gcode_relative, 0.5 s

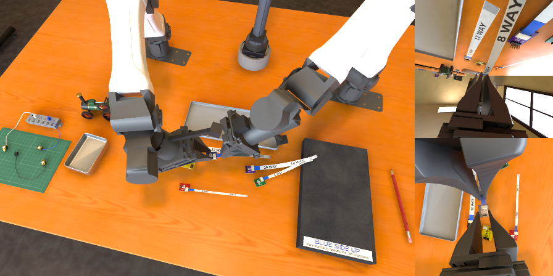R 394 -30 54, -22 46 -86, 91 41 -1, 19. L 379 11 52, 32 -71 -62, 91 41 0, 8. Camera 651 56 620, -46 -15 -87, -30 95 -1

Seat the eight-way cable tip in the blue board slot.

T1 G91 G1 X0.0 Y0.0 Z0.0 A0.0 B0.0 C0.0 S14.5
T2 G91 G1 X0.3 Y-1.5 Z-2.8 A-1.0 B-0.5 C-0.2 S0.0
